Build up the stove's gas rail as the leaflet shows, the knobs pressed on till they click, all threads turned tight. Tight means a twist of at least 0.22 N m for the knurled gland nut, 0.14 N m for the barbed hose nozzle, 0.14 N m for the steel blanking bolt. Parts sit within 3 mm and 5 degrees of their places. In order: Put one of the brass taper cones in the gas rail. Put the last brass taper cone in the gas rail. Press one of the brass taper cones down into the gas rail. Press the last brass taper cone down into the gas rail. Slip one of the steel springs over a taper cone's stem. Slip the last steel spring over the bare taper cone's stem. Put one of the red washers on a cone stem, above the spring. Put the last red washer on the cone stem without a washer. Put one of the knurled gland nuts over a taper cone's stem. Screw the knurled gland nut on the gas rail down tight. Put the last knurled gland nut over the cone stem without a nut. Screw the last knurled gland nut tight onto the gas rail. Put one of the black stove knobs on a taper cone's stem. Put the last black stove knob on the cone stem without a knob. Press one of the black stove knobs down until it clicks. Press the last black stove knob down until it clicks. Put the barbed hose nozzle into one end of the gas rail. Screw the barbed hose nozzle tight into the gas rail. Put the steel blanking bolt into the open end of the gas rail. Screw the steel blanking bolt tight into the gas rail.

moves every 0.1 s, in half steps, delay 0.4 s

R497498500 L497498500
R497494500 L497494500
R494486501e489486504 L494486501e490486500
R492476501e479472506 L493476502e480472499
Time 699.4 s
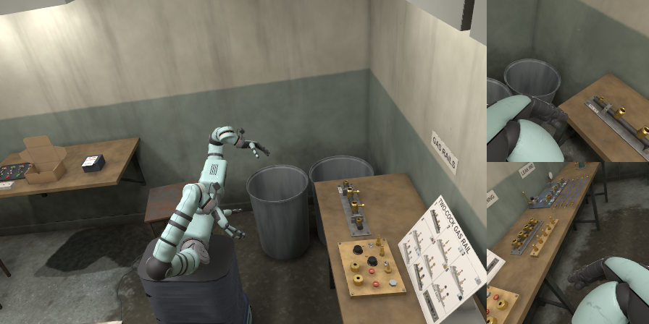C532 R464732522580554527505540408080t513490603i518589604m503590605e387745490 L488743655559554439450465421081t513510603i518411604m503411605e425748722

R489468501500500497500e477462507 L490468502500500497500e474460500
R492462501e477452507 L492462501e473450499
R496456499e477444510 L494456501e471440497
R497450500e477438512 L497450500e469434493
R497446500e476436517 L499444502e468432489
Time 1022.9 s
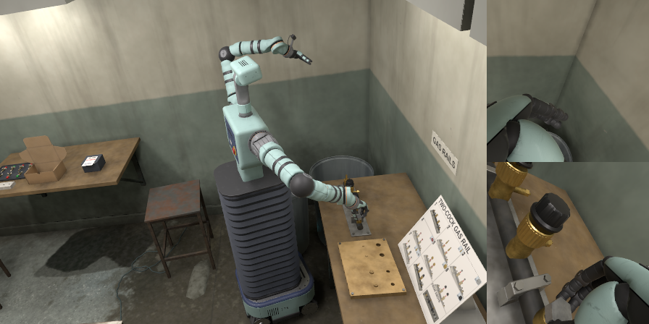C532 R589805593500600500590500543018t512523604i518554605m503553605e524716546 L564670756576553463480464409081t513510603i518411604m503411605e455649772

R499498502498610499500
R499498502500612500500e530600555
R499498502500596500500
R499498502497574500500
R499498502497546500500
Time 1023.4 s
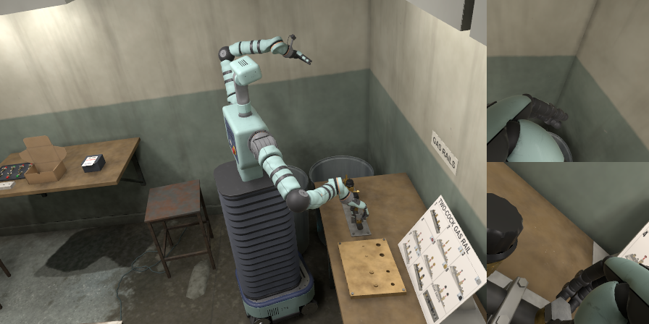C532 R589805593500600501591500460018t512523604i518554605m503553605e519735548 L564670756576553463480464409081t513510603i518411604m503411605e455649772

hold
R499498502500504500500
hold
Rt504520494
Rt502510498i499493498m500497499
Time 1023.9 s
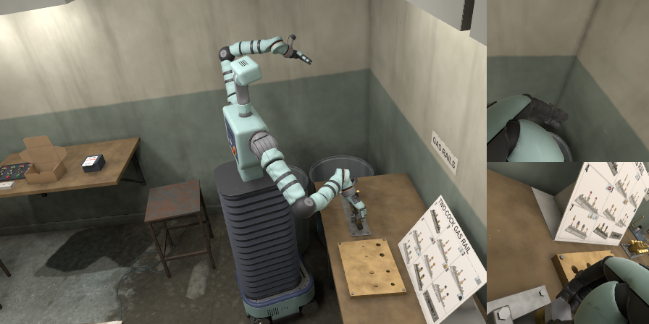C532 R589805593500600500546500411018t512523604i518554605m503553605e525755561 L564670756576553463480464409081t513510603i518411604m503411605e455649772

R497496500t500499500i500501500m500501500
R497496500500498500500
R497498500500494500500t500499500i500501500m500502500
R497498500500480500500t500498500i500502500m500502500
R497496500500462500500t500497500i500503500m500504500
R498496499500436500500t500494500i500508500m500509500
R500498500501410498500t501495500i500506500
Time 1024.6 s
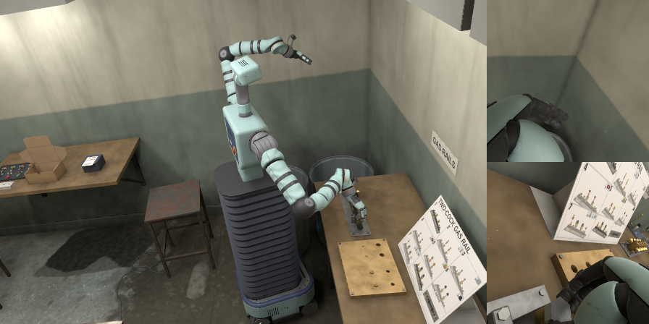C532 R589805593500600500546500411021t512521605i518556605m503554605e525755561 L564671756576553463480464409081t513510603i518411604m503411605e455649772

R500496500501398498500t501497500m501505500e474402446
R499496502500392500500
R499496502502392501500
R499496502502392501500
R500494500503410500500
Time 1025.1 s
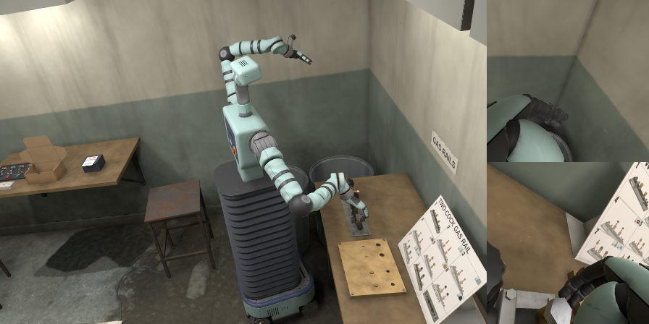C532 R589806593500600500582500442033t512516605i518563606m503562605e520744552 L564670756576553463480464409081t513510603i518411604m503411605e455649772

R503494500503442500500
R500496500503460500500
R499496502502464501500
R499496502500464500500
R498496499498466499500
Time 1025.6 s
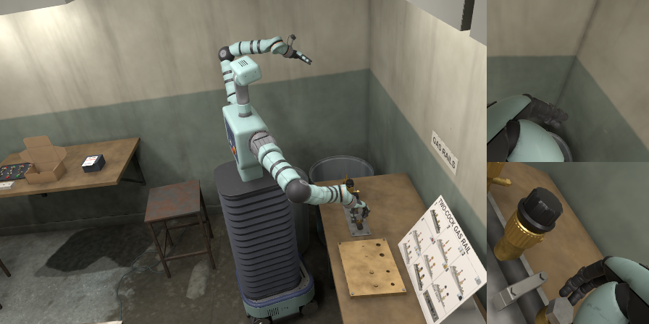C532 R588806593500600500594500535036t513515605i518564606m504563605e520720545 L564670756576553463480464409081t513510603i518411604m503411605e455649772

R500496497497458500500
R499496502499444502500
R496496505503432500500
R497496503503422500500
R497496503503408500500e528546520
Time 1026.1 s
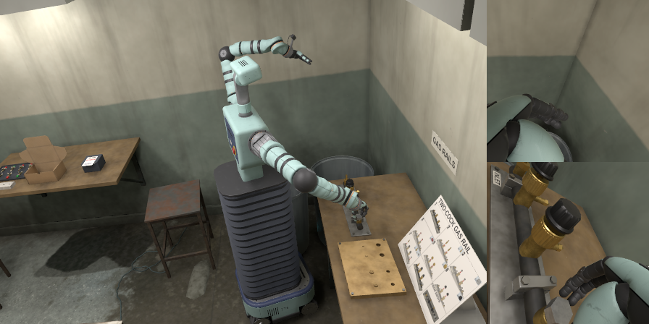C532 R589806593500600500576500565036t513515605i518564606m504563605e528712548 L564670756576553463480464409081t513510603i518411604m503411605e455649772

R497496503500398500500
R497496503500394500500
R497496503499392502500
R497496503497392500500
R496496502497392500500e560514554
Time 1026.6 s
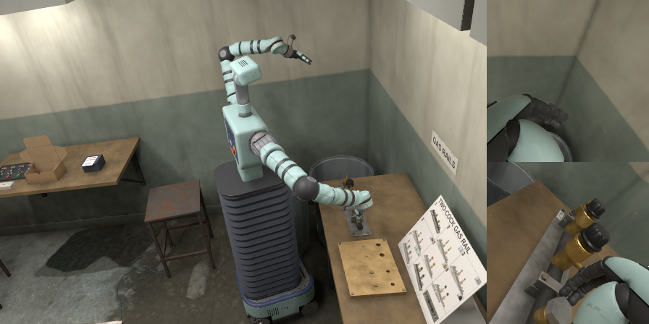C532 R589806593500600501518499598036t513515605i518564606m504563605e529724550 L564670756576553463480464409081t513510603i518411604m503411605e455649772

R496496502497392500500
R496496499496392499500
R496496499496392499500
R497496500496394499500e524498527
R498496499498392499500
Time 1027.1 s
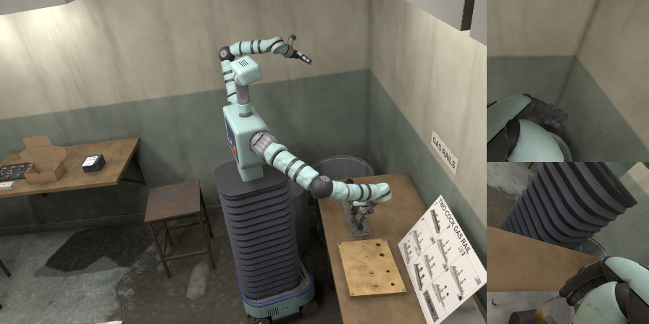C532 R589806593499600501425499567036t513515605i518564606m504563605e545733563 L564671756576553463480464409081t513510603i518411604m503411605e455649772

R498498499498392499500
R498498499498394499500
R498496499498404499500
R497498500498426499500
R497498500498452499500
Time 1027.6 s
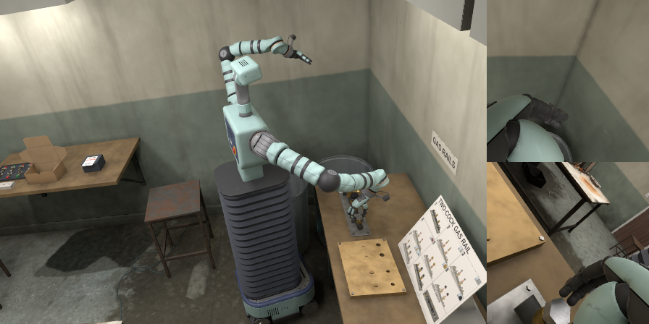C532 R588805593500600501404500471036t513515605i518564606m504563605e552733571 L564670756576553463480464409081t513510603i518411604m503411605e455649772

R497496500500478500500
hold
hold
hold
hold
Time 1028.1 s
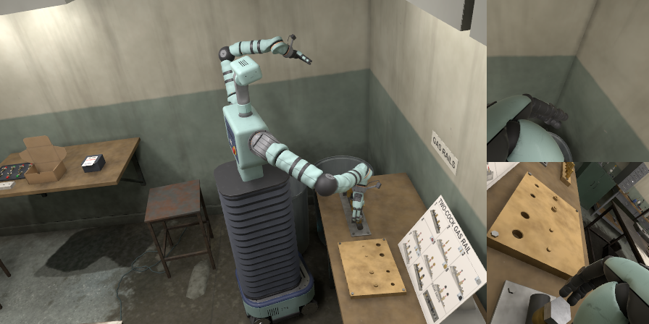C532 R588805593501600500453500412036t513515605i518564606m504563605e549736568 L564670756576553463480464409081t513510603i518411604m503411605e455649772

hold
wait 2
R499498502
hold
hold
Rt500504500i500497500m500498500
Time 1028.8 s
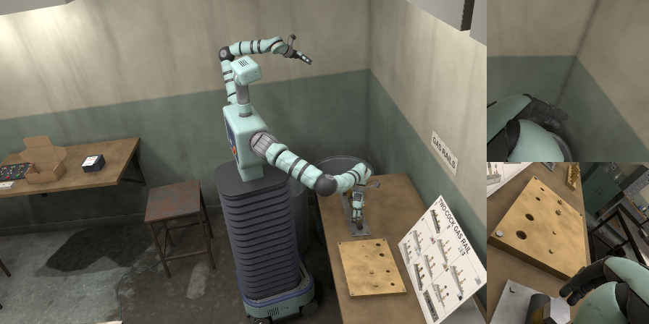C532 R588805593500600500455500411036t513515605i518564606m504563605e548736568 L564670756576553463480464409081t513510603i518411604m503411605e455649772

Rt500507500i500494500m500495500
hold
Rt500505500i500494500m500495500
Rt500505500i500494500m500495500
Rt499500500i500494500m500495500
Rt500499500i500499500m500495500
Rt500505499i500495499m500499500
Rt501515496i499491497m500498498
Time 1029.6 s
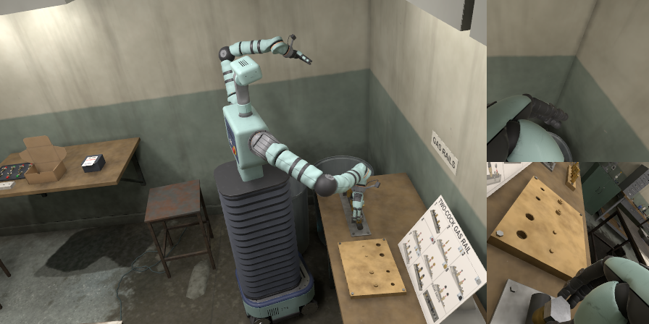C532 R588805593500600500455500411024t513521605i518558606m504558605e548736568 L564670756576553463480464409081t513510603i518411604m503411605e455649772

Rt502518495i499488496m500497498
R499496502500502500500m500496498
R497496500500520500500t502517495i499487496m500495498
R497496500500544500500
R497496500500572500500t502518495m500496499
R497496500500596500500i500487496
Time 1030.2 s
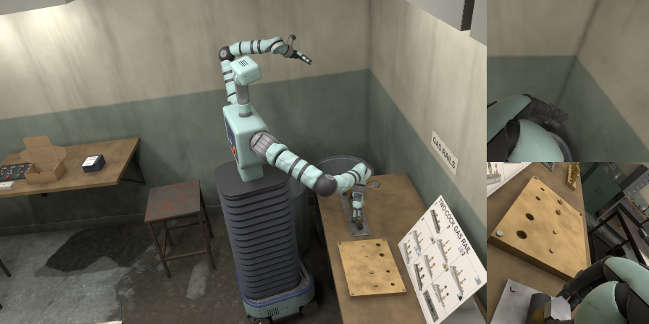C532 R588805593500600500455500411019t513523604i518556606m504555605e548736568 L564671756576553463480464409081t513510603i518411604m503411605e455649772

R497496500500606500500t503520493i500486495
R496496502500606500500t504522493i499485495m500496499
R496496502500608500500t504523492i498484495
R497496500500608500500t505523492
R497498500500606500500
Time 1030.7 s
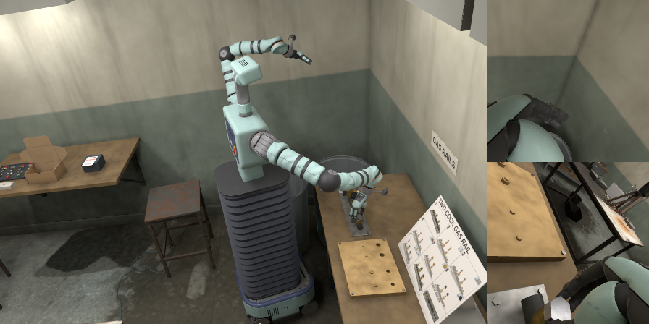C532 R588805593500600500411500454018t511523605i518555606m503553605e552734571 L564671756576553463480464409081t513510603i518411604m503411605e455649772

R496498502500606500500
R496496502501608498500
R496498502501608498500
R496498502500608500500
R496496502500606500500e441462452
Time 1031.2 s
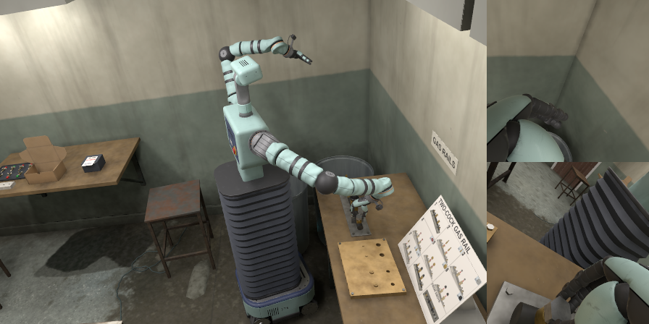C532 R589805593499600499415500552017t511523605i518554606m503552605e549732567 L564670756576553463480464409081t513510603i518411604m503411605e455649772

R496498502500606497500
R496498502500606497500
R496496502501588498500
R496498502501566498500t507523492i499484494
R497498503498558499500
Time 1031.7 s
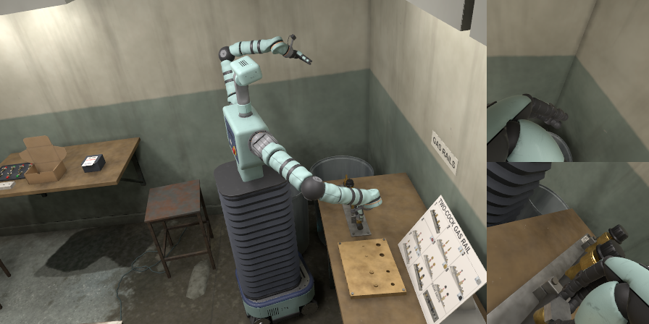C532 R589806593499600500501500600017t511523605i518554606m503552605e534726553 L564670756576553463480464409081t513510603i518411604m503411605e455649772

R497498500497554500500
R496498502500540500500
R495498506503528500500e501490498
R495498506502524501500e489508494 Le500504500
R496496505500524500500
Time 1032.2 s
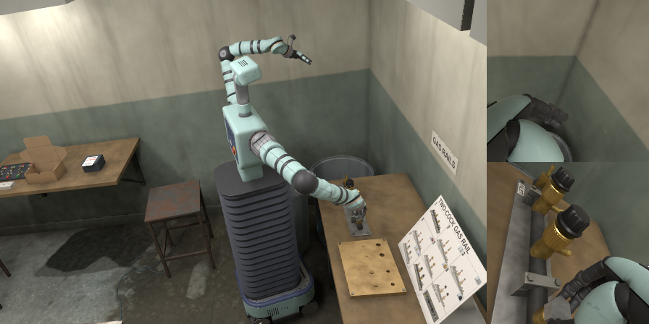C532 R589806593499600500568501573017t512524605i518555606m503552605e527714548 L564670756576553463480464409081t513510603i518411604m503411605e455649772

R497496503498524499500
R497498503498526499500
R497496503500526500500
R499496504500524500500
R497498503500540500500
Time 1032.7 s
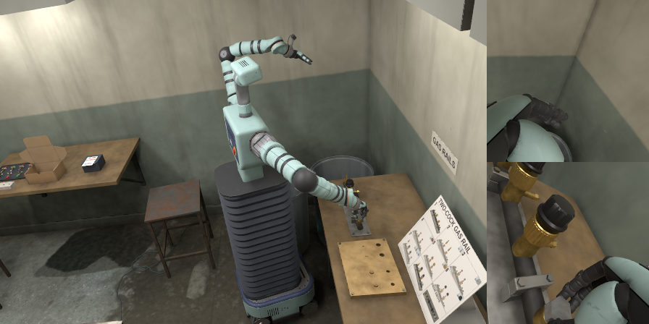C532 R589806593499600501585500552017t512524604i518555606m503553605e527712548 L564670755576553463480464409081t513510603i518411604m503411605e456650772

R497498503500574500500
R497498503498600499500
R497498503498610499500
R497498503500610500500e520588532
R499498502499610502500
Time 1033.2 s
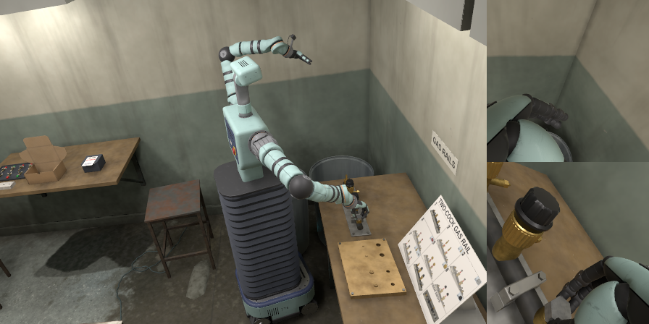C532 R589806593499600501598500522017t512524605i518555606m503553605e523717546 L564670756576553463480464409081t513510603i518411604m503411605e455650772

R499498502497598500500
R497496503497576500500
R499496502499550502500
R499498502499522502500
hold
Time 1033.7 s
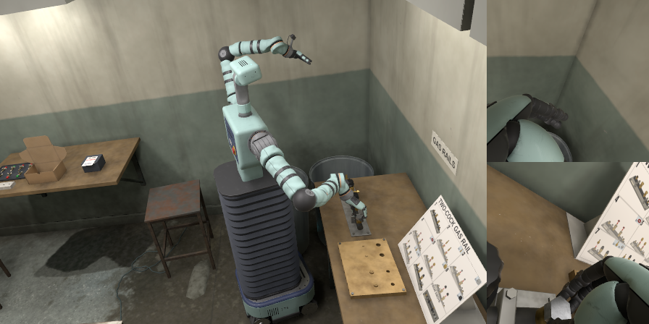C532 R588806593501600501570500429017t512524605i518555606m503552605e525739552 L564670756576553463480464409081t513510603i518411604m503411605e455649772

hold
hold
Re493514505
R500496503e472550519
Re454582535
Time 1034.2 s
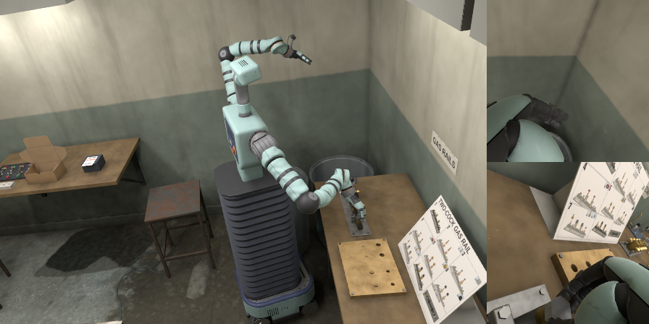C532 R588806593501600500545499411017t512524605i518555606m503553605e529748559 L564670756576553463480464409081t513510603i518411604m503411605e455649772

Re447592550
Re450588562
Re453580570
Re460572578
Re466562583
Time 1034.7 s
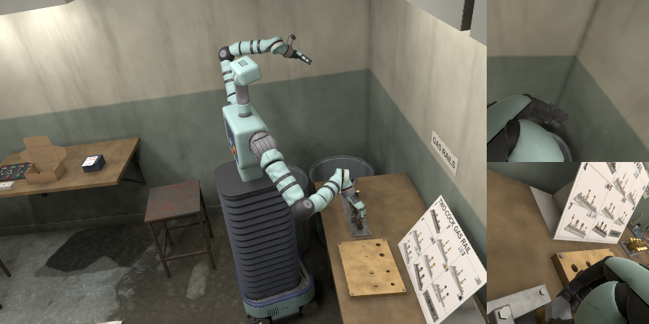C532 R588806593501600500545500411017t512524604i517555606m503553605e524757562 L563670755576553463480464409081t513510603i518411604m503411605e455649772

R500498500e473552584
Re477542585
Re482534586
Rt504513496i500490497m501498499e487522570
Rt500501500i500499500m500499500
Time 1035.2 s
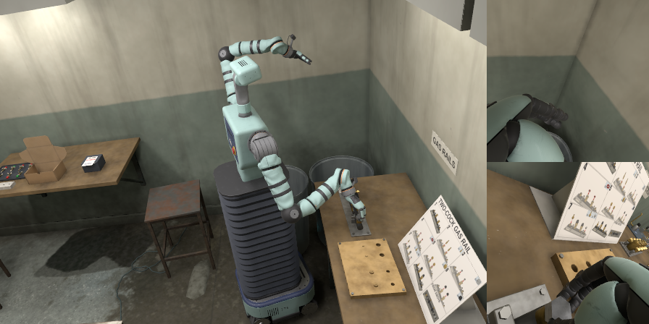C532 R588806593501600500545500411018t512524604i517555606m503553605e512778581 L563670756576553463480464409081t513510603i518411604m503411605e455649772

R497498500500498500500t500499500i500501500m500501500
R497498500500494503500t500498500i500501500m500502500
R498498499500484503500t501498500i500502500m500502500
R498498499500464500500t501497500i500502500m500502500
R497498497500440500500t501493500i500507500m500508500
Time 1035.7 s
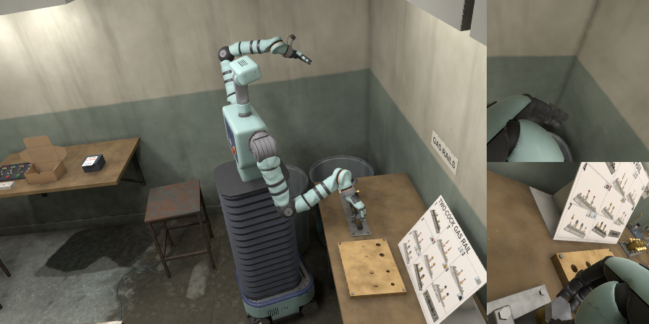C532 R588805593501600500545499411020t511523605i518556606m503554605e508785599 L563670756576553463480464409081t513510603i518411604m503411605e455649772

R497498497502416501500t501494500i500505499m501509499
R497498497502398501500t501496500m501507499
R497498497502392501500m501502500
R497498497502392501500m500499501
R498496499502392501500
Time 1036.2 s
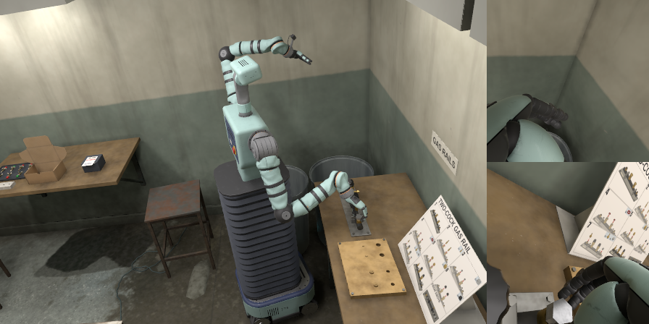C532 R589806593501600500573499432030t512518605i518562606m502560605e504782588 L564671756576553463480464409081t513510603i518411604m503411605e455649772

R499496502502390501500m500499500
R500496500503392500500e543412450
R501494496503394500500
R503494497503394500500e554482503
R502492501503392500500
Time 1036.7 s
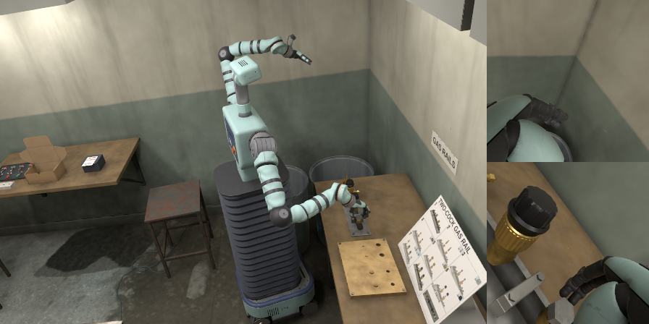C532 R588806594499600500596501527036t513515605i518563605m503564606e500759556 L563670756576553463480464409081t513510603i518411604m503411605e455649772

R499494504503392500500
R497494503502390501500
R499494502500390500500
R500494503500392500500
R497494503500392500500
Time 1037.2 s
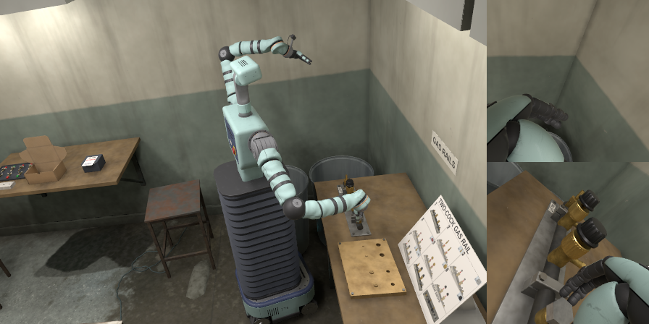C532 R588806593499600500528500596035t513515605i518563605m503563605e514747552 L564670756576553463480464409081t513510603i518411604m503411605e455649772

R496494502500390500500
R497494500499390502500
R499494502499390502500
R499496502498392499500e543478527
R499496502498392499500e534466515
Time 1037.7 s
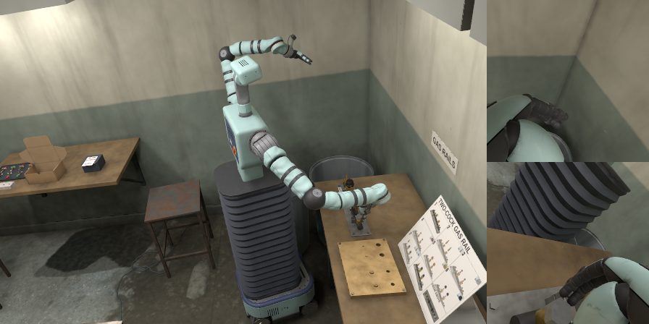C532 R588806594500600500433500574035t513515605i518563605m503563605e536747563 L564671756576553463480464409081t513510603i518411604m503411605e455649772

R497496500499390502500e526466509
R496496499499392502500e513476500
R496496499500394500500
R498496499500404500500e490496487
R498496499500426500500
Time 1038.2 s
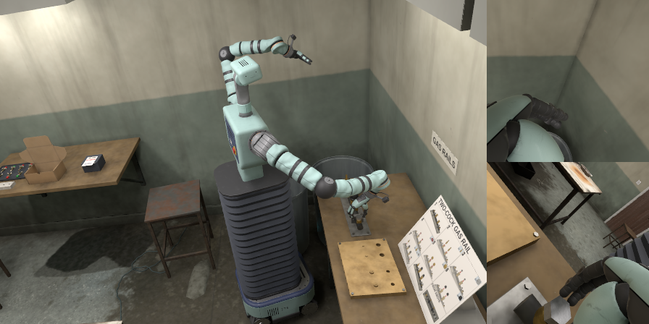C532 R588806594500600499402500480035t513515605i518563605m503563605e548741571 L564670756576553463480464409081t513510603i518411604m503411605e455649772

R497498500500452500500
R499498502500478500500
hold
hold
hold
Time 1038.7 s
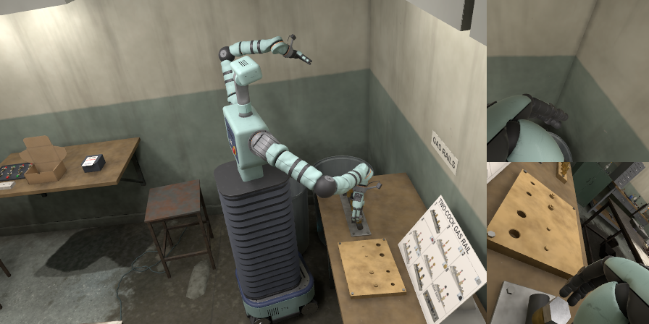C532 R588805593500600499451500413035t513515605i518563605m503563605e548738569 L564670756576553463480464409081t513510603i518411604m503411605e455649772

Rt500506500i500495500m500495500
hold
Rm500495500
Rt500505500i500495500m500495500
Rt500505500m500495500
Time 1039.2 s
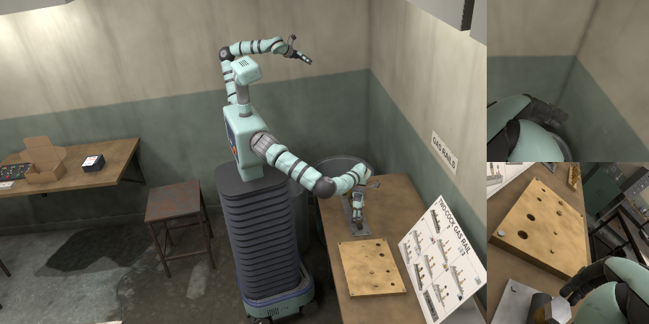C532 R588806593500600499456500410035t513515605i518563605m503563605e547739568 L564670756576553463480464409081t513510603i518411604m503411605e455649772

Rt500505500i500495500m500495500
Rt500499500i500501500m500495500
Rt500504499i500498500m500499500
Rt501513496i500492497m500497498
Rt502518495i499489497m500496498
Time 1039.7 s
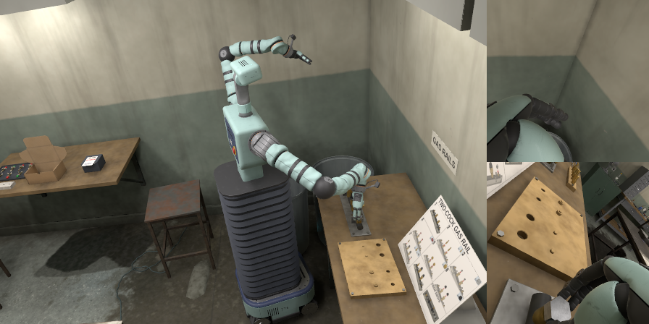C532 R588806593500600499456500410021t513522605i518557605m503555605e547739568 L564670756576553463480464409081t513510603i518411604m503411605e455649772

R497498500500510500500
R497496500500532500500t502517495i499489497
R497496500500558500500
R497498500500586500500t502518494i500488496m501496498
R497498500500602500500
R497498500500608500500t503521493i499487496m500496498
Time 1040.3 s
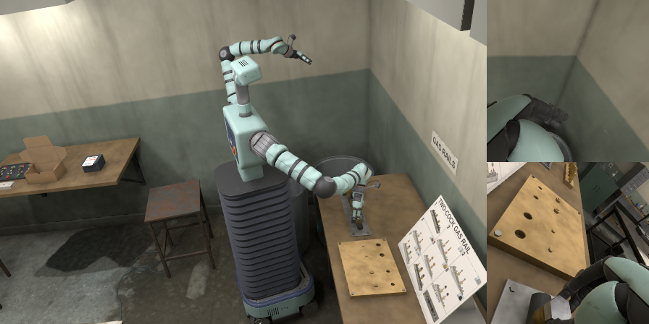C532 R588806593500600499450500413018t512524605i518556605m503553605e548739569 L564670756576553463480464409081t513510603i518411604m503411605e455649772

R497496500500608500500t504522492i498486496m500495498
R496496499501606498500
R494498501501608498500
R496498502500608500500
R496498502500608500500
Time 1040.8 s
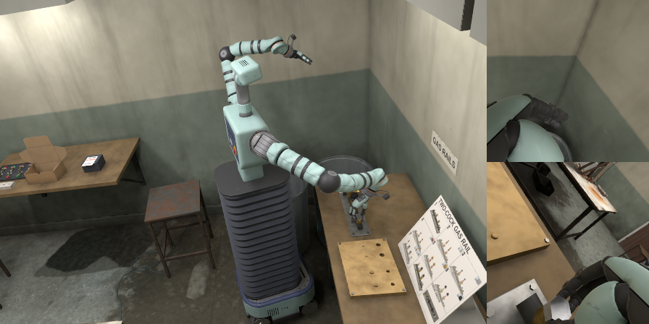C532 R589806594500600499401499483017t511524604i518555605m503552604e552735571 L564671756576553463480464409081t513510603i518411604m503411605e455649772

R496498502501606498500
R496498502501606498500
R496498502501608498500
R496498502500608500500e438462452
R496498502500608500500
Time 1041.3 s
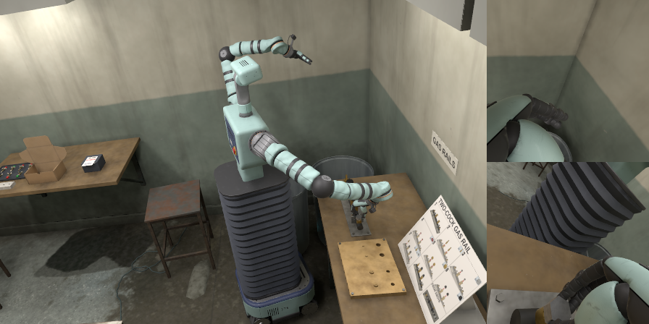C532 R589806593499600499435500576017t511523604i517555605m503552604e544733563 L564670756576553463480464409081t513510603i518411604m503411605e455650772

R496498502501598498500
R496496502500580497500
R497498503498566499500
R497498503498560499500e513448503
R497498503501550498500
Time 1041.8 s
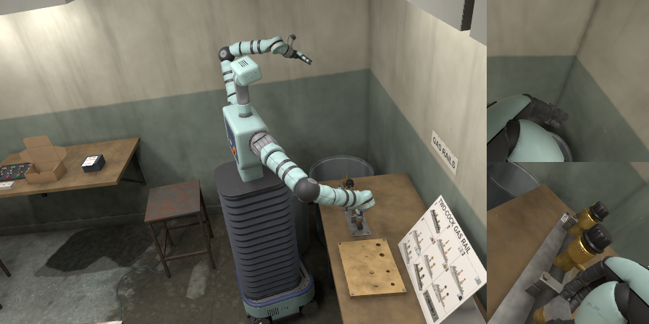C532 R589806593499600500531500595017t511524604i517555605m503552604e529725550 L564670756576553463480464409081t513510603i518411604m503411605e455650772

R496498505503536500500t505523492i500486495m500497499
R495498506502532501500
R496498505500532500500
R497498503500532500500
R497496503500534500500
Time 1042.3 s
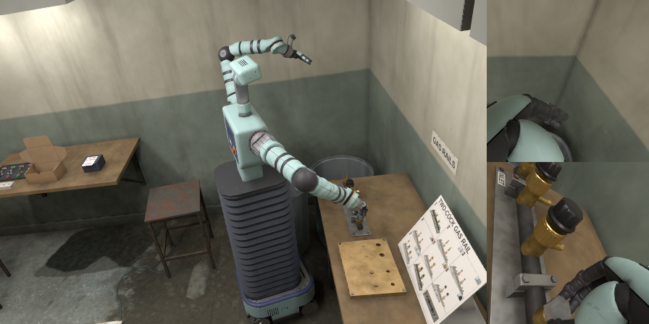C532 R589806593500600500578500563017t511524604i517555605m503552604e528712548 L564670756576553463480464409081t513510603i518411604m503411605e455649772

R498498506498546499500
R498498506497574500500
R499498504500598500500t508522492m501495498
R499498502500608497500e501588521
R499496502498610499500
